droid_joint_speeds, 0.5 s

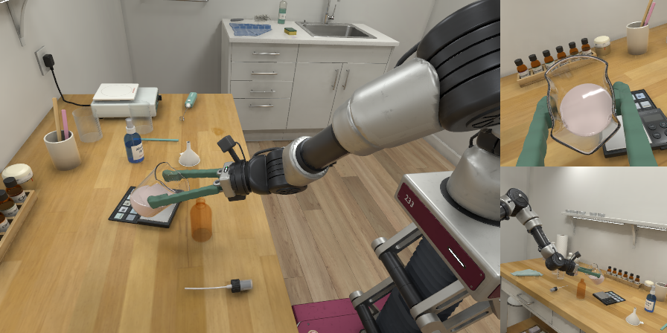R joints -30 60 -44 116 7 -51 -143, 728 -94 137, 91 -27 -32, -28 -96 0, 69. Torso joints 294. Camera 656 421 567, -17 -79 -59, -99 16 6

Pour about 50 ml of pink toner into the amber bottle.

[-0.03, 0.12, -0.03, 0.07, 0.19, -0.30, 0.00, 0.38, 0.000]
